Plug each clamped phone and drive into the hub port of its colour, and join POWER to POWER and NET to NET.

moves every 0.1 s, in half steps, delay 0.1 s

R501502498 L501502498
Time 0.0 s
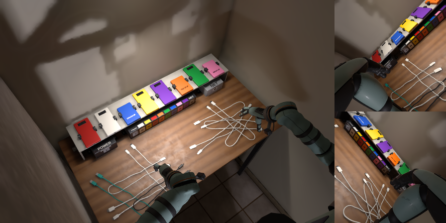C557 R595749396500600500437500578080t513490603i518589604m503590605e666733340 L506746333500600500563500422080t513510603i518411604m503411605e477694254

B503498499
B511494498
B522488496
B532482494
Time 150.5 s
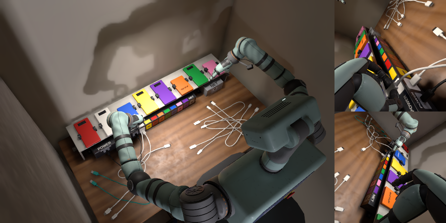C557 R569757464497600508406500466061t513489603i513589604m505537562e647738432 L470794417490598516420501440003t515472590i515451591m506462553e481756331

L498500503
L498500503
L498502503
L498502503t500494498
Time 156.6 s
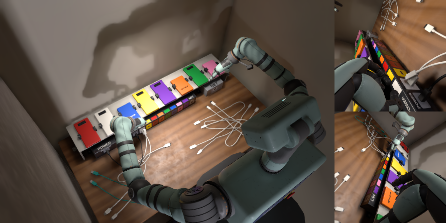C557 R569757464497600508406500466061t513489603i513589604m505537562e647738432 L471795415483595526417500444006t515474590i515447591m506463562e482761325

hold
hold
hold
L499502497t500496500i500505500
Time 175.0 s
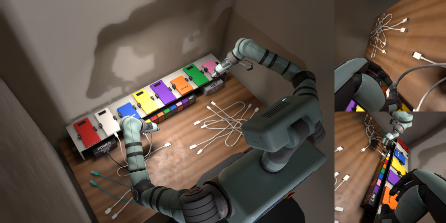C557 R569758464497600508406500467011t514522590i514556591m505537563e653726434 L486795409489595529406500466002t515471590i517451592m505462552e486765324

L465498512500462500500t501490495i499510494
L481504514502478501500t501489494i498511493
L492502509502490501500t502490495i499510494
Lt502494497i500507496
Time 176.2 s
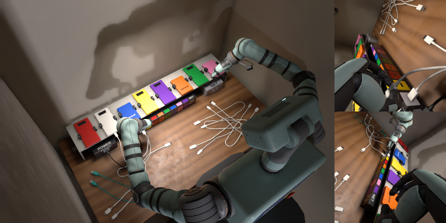C557 R569758464497600508406500467011t514522590i514556591m505537563e653726434 L479794412483595526417500444003t515472591i516451592m505462552e486765322

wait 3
L486500503495498497500
L471500507491494492500
L466500511490492490500
L469500513491494492500
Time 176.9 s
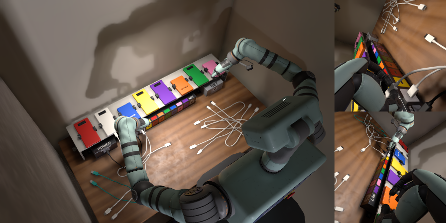C557 R569758464497600508406500467011t514522590i514556591m505537563e653726434 L476794413485596522419501442003t515472591i516451592m505462552e485763325

L478500511493496495500
L490500508497496498500t501494497
L498500503
hold
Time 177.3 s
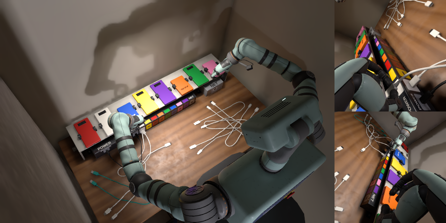C557 R569758464497600508406500467011t514522590i514556591m505537563e653726434 L471794416489598516421501439003t515472591i516451592m505462552e483759330

hold
hold
L497502501
L495500504
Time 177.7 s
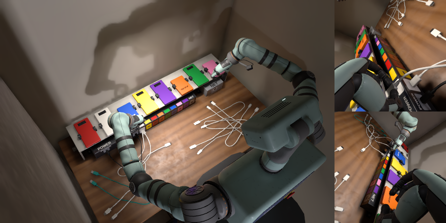C557 R569758464497600508406500467011t514522590i514556591m505537563e653726434 L471794416489598516421501439003t515472591i516451592m505462552e483758330

L497500505
L498500503
L498500503
L498500503
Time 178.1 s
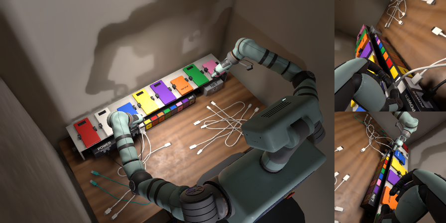C557 R569758464497600508406500467011t514522590i514556591m505537563e653726434 L470794417489598516421501439003t516472591i516451591m505462552e483757332

L496502502t500492497i501507496
Lt499491496i501509495
L497502501t500489495i502510494
Lt500488494i503511493
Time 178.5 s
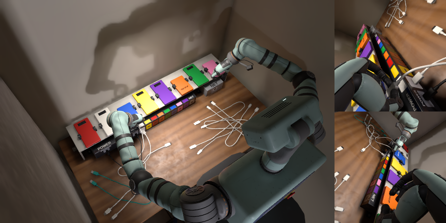C557 R569758464497600508406500467011t514522590i514556591m505537563e653726434 L470794418489598516421501439003t516472591i515451591m505462552e482757332

Lt500487493i503512492
hold
hold
Li503512493
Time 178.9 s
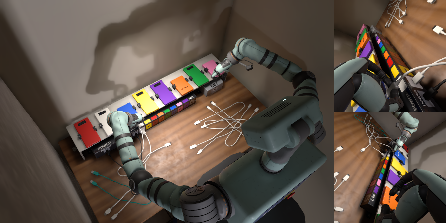C557 R569758464497600508406500467011t514522590i514556591m505537563e653726434 L469794418489598516421501439003t516472591i515451591m505462552e482757332

hold
hold
hold
hold
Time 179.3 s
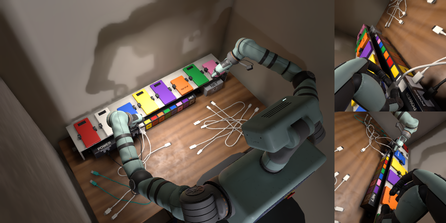C557 R569758464497600508406500467011t514522590i514556591m505537563e653726434 L469794418489598516421501439003t516472591i515451591m505462552e482757332

hold
hold
L497500501500506500500t499485491i503514490
L496500502500512500500t501479486i505519485
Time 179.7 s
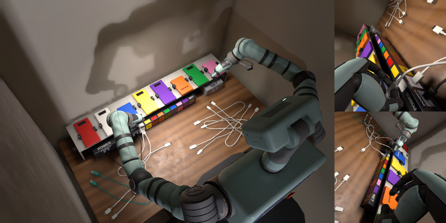C557 R569758464497600508406500467011t514522590i514556591m505537563e653726434 L469794418489598517421501439003t516472591i515451591m505462552e482757332

L495500504500516500500t501478486i505520485
L495500504500518500500i505521484
L495502504500518500500t500478485
L495502504500514500500
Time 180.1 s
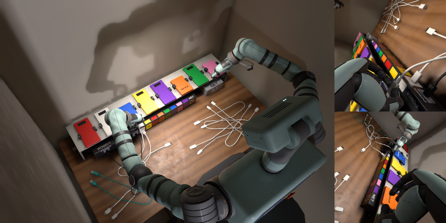C557 R569758464497600508406500467011t514522590i514556591m505537563e653726434 L469794418491598518414501449002t518472591i515451591m505462552e482754336

L497500505500500500500
L497500505500486500500
L495500504500476500500
L495498504500476500500t499481487
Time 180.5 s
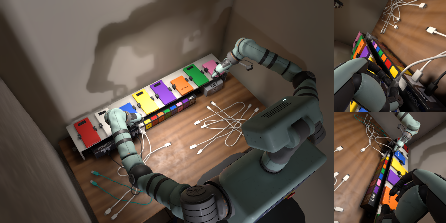C557 R569758464497600508406500467011t514522590i514556591m505537563e653727434 L469794419490598517415501447000t518469589i515451592m505462552e482753337

L492498504500490500500
L492500504501504498500
L492500504501506498500
L492500504500502500500
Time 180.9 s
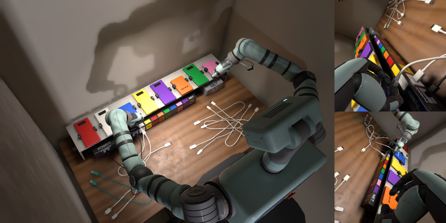C557 R570757464497600508406499467011t514522590i514556591m505537563e653726434 L468794419490598517418501443000t518469589i515451592m505462552e482754335

Lt497481489i505521483
hold
L493500503t497483490i505520484
L496500499t496485492i504518486
L498500496499500502500t495487493i503517488
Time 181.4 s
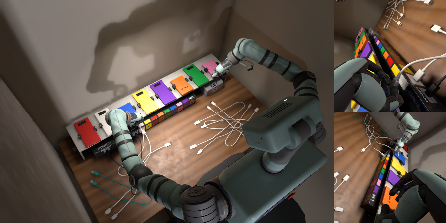C557 R569757464497600508406499467011t514522590i514556591m505537563e653727434 L468794419490598517418501443000t519469589i515451592m505462552e482754336

L499500494t495488494i503516489
L503500492t496489494i503515489
L507500490t497489495i502514490
L512500486t498489495
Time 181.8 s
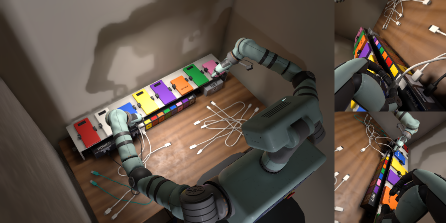C557 R569758464497600508406500467011t514522590i514556591m505537563e653727434 L469794418489598516418500443001t515470590i516451592m505462552e482755334

L520498485t499490495
L527500485t500494498i501510493
L527502489t502497499i500507496
L521502495t503496499
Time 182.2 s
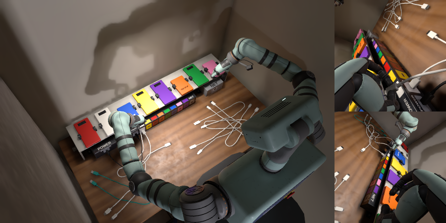C557 R569758464497600508406500467011t514522590i514556591m505537563e653726434 L473794415489598516418500443001t511471590i515451592m505462552e482758330

L511502498
L506500499i501506496
hold
hold
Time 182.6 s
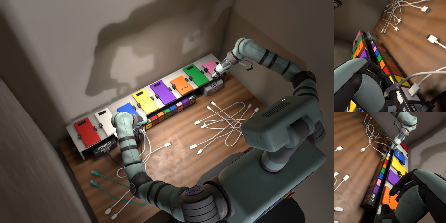C557 R569758464497600508406500467011t514522590i514556591m505537563e653726434 L476794415489598516418500443003t513472591i515452592m505462552e483760329

L492504502493492495500
L482506505488482492500
L478504507488480492500
L477502509489482495500
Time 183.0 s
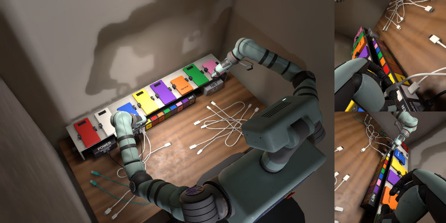C557 R569758464497600508406500467011t514522590i514556591m505537563e653726434 L474795415491599511422500438003t513472591i515452591m505462552e483758331

L485500504491486496500
L493500503495492497500
hold
hold
